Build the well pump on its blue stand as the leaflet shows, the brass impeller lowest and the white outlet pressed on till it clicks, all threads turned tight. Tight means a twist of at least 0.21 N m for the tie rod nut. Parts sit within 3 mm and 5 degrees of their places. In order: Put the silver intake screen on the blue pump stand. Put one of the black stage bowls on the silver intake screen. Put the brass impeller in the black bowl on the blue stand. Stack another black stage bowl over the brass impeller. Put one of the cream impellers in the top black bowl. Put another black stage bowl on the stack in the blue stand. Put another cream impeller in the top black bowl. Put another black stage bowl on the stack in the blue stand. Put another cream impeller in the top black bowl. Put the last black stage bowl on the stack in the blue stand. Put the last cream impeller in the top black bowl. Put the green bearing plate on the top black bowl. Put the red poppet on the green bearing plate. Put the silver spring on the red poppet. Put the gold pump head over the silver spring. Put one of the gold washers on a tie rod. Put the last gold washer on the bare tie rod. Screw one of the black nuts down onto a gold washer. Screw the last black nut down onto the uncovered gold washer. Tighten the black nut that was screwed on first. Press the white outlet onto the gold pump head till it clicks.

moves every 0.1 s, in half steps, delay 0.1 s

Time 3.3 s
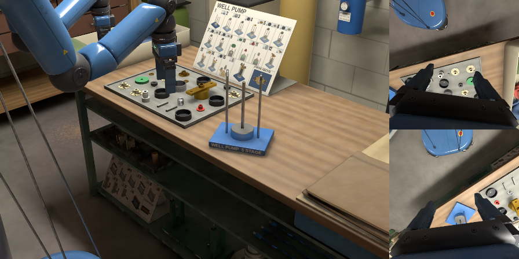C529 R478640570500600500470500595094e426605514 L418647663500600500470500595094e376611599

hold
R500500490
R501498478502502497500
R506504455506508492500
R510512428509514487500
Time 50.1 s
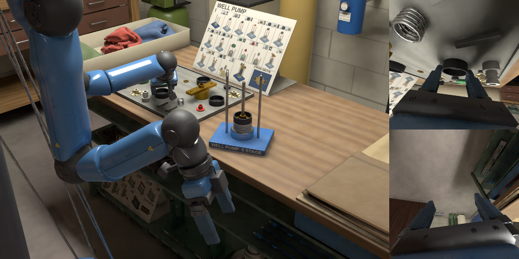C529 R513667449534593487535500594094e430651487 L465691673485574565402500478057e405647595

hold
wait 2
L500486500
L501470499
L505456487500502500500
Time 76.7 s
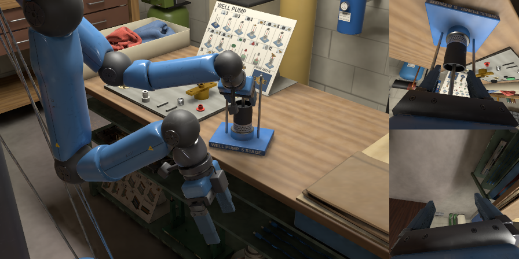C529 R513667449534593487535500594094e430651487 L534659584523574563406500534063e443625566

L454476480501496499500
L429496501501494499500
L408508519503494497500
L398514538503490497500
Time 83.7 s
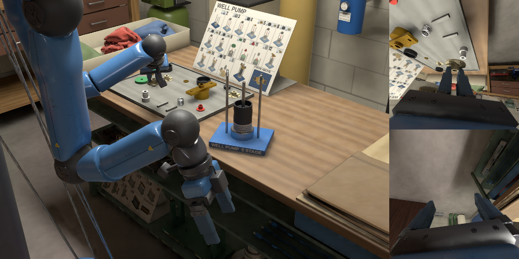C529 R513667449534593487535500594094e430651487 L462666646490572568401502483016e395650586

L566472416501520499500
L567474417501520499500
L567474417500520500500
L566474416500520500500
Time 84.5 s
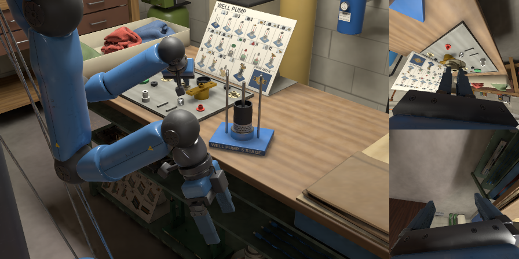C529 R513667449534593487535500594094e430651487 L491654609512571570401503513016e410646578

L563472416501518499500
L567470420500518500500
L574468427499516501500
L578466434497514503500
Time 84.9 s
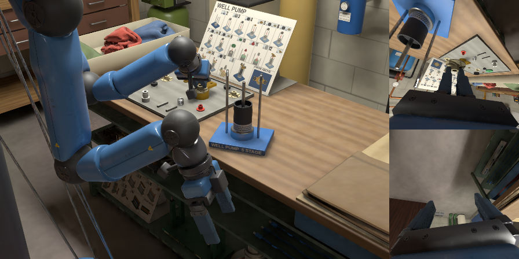C529 R512667449534593487535500594094e430651487 L507647589522570568404503528016e425639569

L585462447496510504500
L590460462496508504500
L587464478496506504500
L576472499496504504500
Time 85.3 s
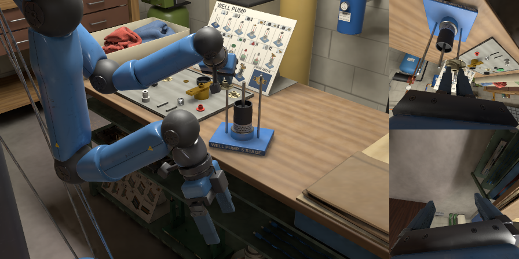C529 R513667449534593487535500594094e430651487 L524640580523572565406501533016e437630564

L553488524
L533504543497500500500
L518512546
L512508539500500500500
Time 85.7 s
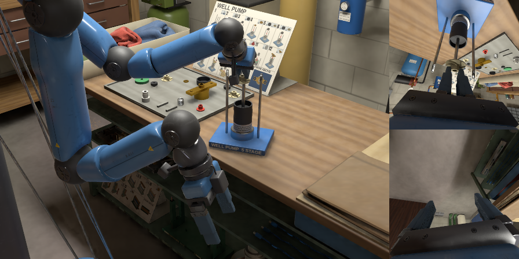C529 R513667449534593487535500594094e430651487 L535639587523574563406500534016e448620566

L505504520
hold
hold
hold
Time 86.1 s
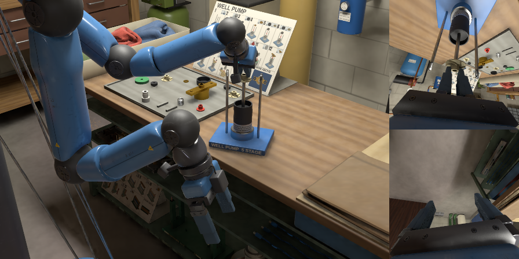C529 R513667449534593487535500594094e430651487 L536639590523574563406500534016e448620568

L501504499
L501508499
L501518499
L500530500
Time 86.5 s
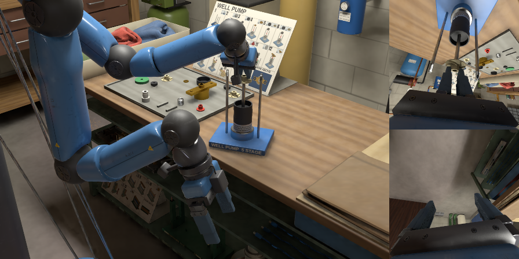C529 R513667449534593487535500594094e430651487 L536640589523574563406500534016e448620567

L500550500
L500568500
L500578500
L500574500
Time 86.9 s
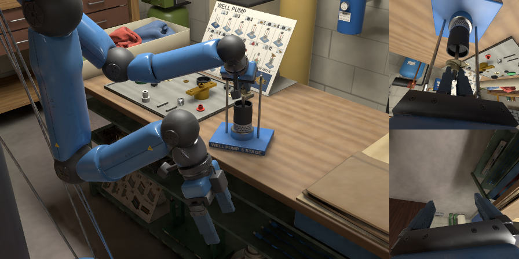C529 R512667449534593487535500594094e430651487 L536655589523574563406500534016e446623568

L500554500
L499532499499500499510
L499514499500500500508
L500504500
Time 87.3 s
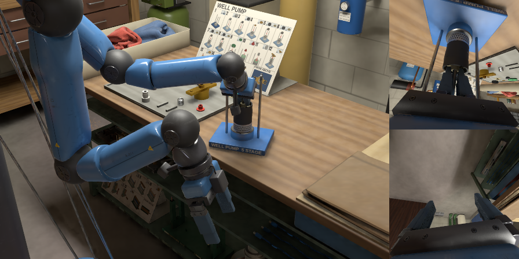C529 R512667449534593487535500594094e430651487 L536663589523574563406500534016e445624568

hold
hold
hold
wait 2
L497488491
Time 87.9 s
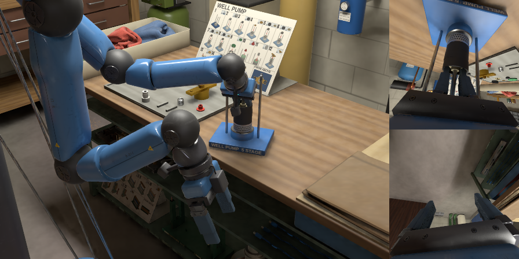C529 R513667449534593487535500594094e430651487 L536663589523574563406500534024e445624568

L492476480
L487464468
L480458464500500500540
L463466472501502499540
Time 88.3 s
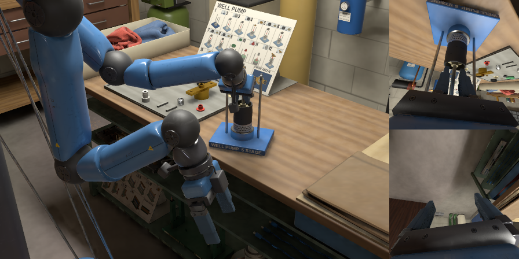C529 R513667449534593487535500594094e430651487 L534657584523574563406500534024e444624566

L441484487502504496540
L418500503502506496540
L405506518502508496540
L403510537504506496536
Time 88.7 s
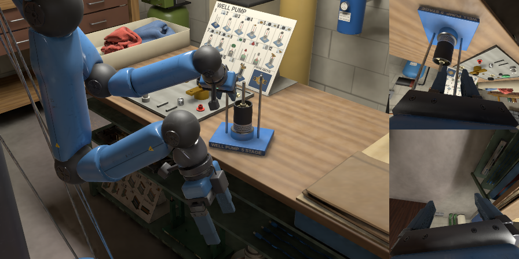C529 R513667449534593488535500594094e430651487 L520655582527573563407502538041e433633566

L409512553504504496500
L424514571
L439512587
L455512598
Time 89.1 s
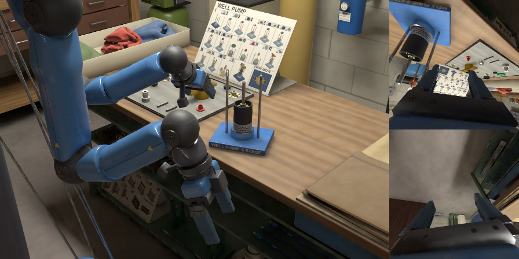C529 R512667449534593488535500594094e430651487 L502657595531571563409504541070e413645573

L466512604500496500500
L472510604500494500500
L474508604501494501500
L476508603501494501500
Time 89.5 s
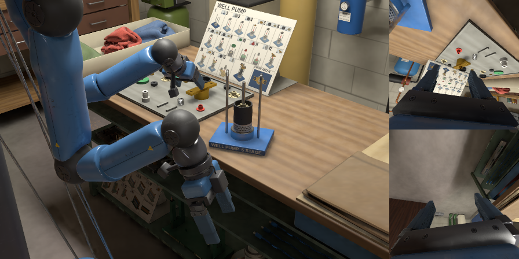C529 R513667449534593487535500594094e430651487 L494659618529572563408504538070e404648580

L477508604499494501500
L476510605499494501500
L474510604501494501500
L476510603501494501500
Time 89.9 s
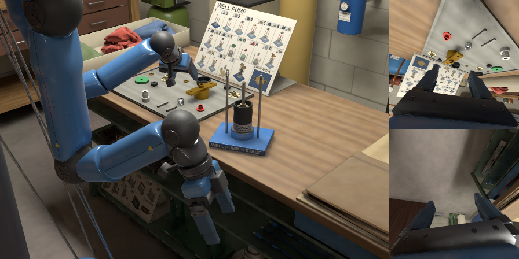C529 R513667449534593488535500594094e430651487 L489662641526572564406503534070e402649585

L476510603499494501500
L474510604499494501500
L476510603501494501500
L477512604501494501500
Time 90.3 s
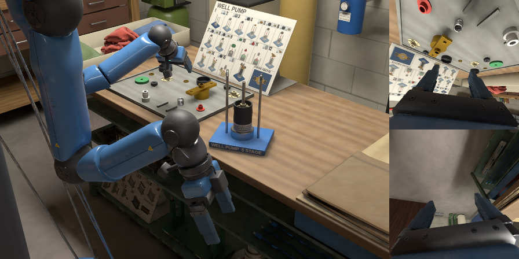C529 R513667449534593488535500594094e430651487 L484664664522573565405502530070e403648591

L477510604500494500500
L477510604499494501500
L479510603499494501500
L479510603500494500500
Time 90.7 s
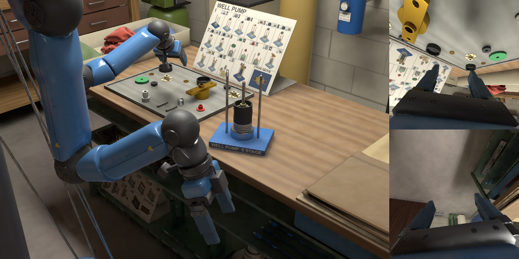C529 R513667449534593488535500594094e430651487 L479667687518574565403501526070e406646600

L477510604501494501500
L477510604500494503500
L479510603499494501500
L479512603500494500500
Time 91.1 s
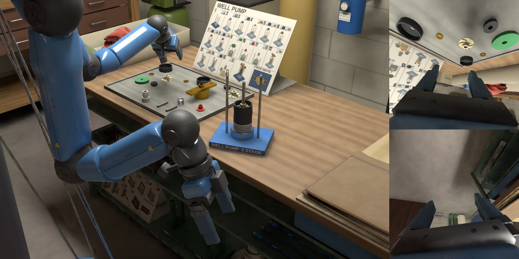C529 R513667449534593488535500594094e430651487 L473670713514574566402500521070e412639615

L477516601500496500500
L476524594500496500500
L478530581
L484530556
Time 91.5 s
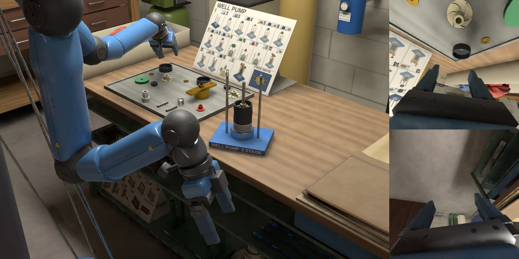C529 R513667449534593487535500594094e430651487 L468674731512574566402500518070e414632626

L491524531500500500500
L498512510
L501502501
hold
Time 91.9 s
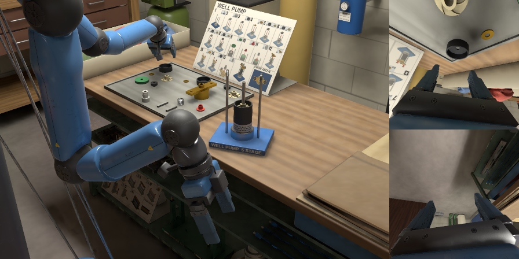C529 R513667449534593487535500594094e430651487 L466678738512574566402500518070e415627632

hold
hold
hold
L499512499
L499526499
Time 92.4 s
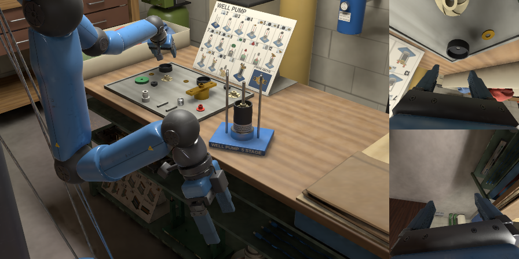C529 R513667449534593487535500594094e430651487 L466679737512574566402500518070e415627632

L497542500
L497552500
L499544499
L501528499
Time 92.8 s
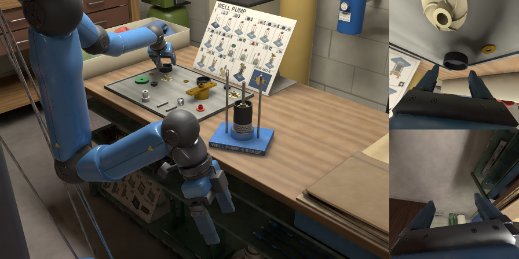C529 R513667449534593487535500594094e430651487 L466689737512574566402500517070e416625634

L501512499
L499502499
hold
L500500500500500500483
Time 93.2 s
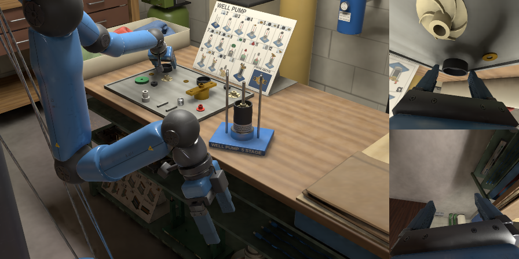C529 R513667449534593487535500594094e430651487 L466691737512574566402500518070e417625634

hold
hold
hold
hold
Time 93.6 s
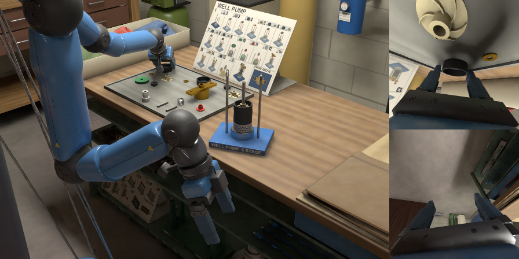C529 R513667449534593487535500594094e430651487 L466691737512574566402500518057e417625634

hold
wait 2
L499484501
L499470499
L502462487
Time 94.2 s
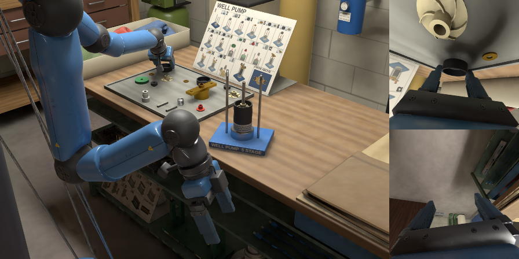C529 R513667449534593487535500594094e430651487 L466690737512574566402500518057e416625634

L506460472
L513460444500502500500
L519466418500504500500
L524470403501504499500
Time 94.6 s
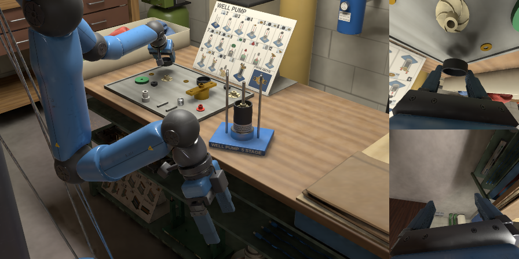C529 R513667449534593487535500594094e430651487 L467681731513574566402500518057e414632627

L526472399501504499500
L524476397500504500500
L524476397500504500500
L524476397500504500500
